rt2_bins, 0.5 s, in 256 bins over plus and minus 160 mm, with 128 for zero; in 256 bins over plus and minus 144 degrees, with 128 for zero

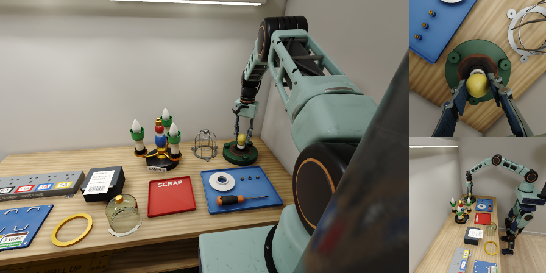R 674 -114 106, 1 0 -100, 59 81 0, 43. Base. Camera -87 187 580, 85 -13 -51, -14 -99 2

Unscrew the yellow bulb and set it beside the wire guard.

0 129 128 128 128 128 128 153 128 128 128
